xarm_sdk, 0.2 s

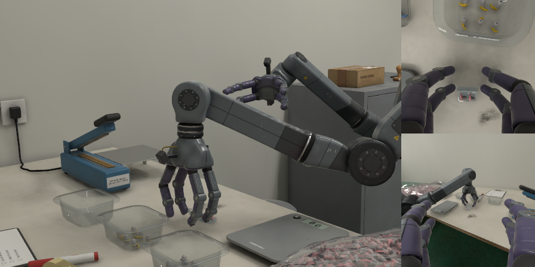R 579 -62 238, 28 95 -12, 96 -29 -2, 151, tips 22 -87 176, 22 87 176, -22 87 176, -22 -87 176. L 715 360 35, 5 7 -100, 77 -63 0, 56, tips 22 37 176, 22 -37 176, -22 -38 176, -22 38 176. Camera 495 1529 469, 15 -97 -20, -99 -15 -3
right.set_servo_cartesian([579.0, -62.2, 237.7, -169.8, -82.7, 63.2])
right.set_gripper_position(850)
right.move_thumb(22.1, -87.4, 176.0)
right.move_index(22.1, 87.2, 176.1)
right.move_middle(-22.1, 87.2, 176.1)
right.move_ring(-22.1, -87.2, 176.1)
left.set_servo_cartesian([714.6, 360.3, 34.9, -179.9, -5.1, 50.7])
left.set_gripper_position(312)
left.move_thumb(22.1, 37.4, 176.0)
left.move_index(22.1, -37.4, 176.2)
left.move_middle(-22.1, -37.7, 176.1)
left.move_ring(-22.1, 38.0, 176.0)

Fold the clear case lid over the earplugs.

right.set_servo_cartesian([579.0, -61.8, 237.6, -169.9, -82.7, 63.2])
left.set_servo_cartesian([714.5, 360.6, 34.5, -179.8, -5.1, 50.7])
left.set_gripper_position(266)
left.move_thumb(22.1, 32.5, 176.0)
left.move_index(22.1, -32.5, 176.1)
left.move_middle(-22.1, -32.7, 176.1)
left.move_ring(-22.1, 33.0, 176.0)
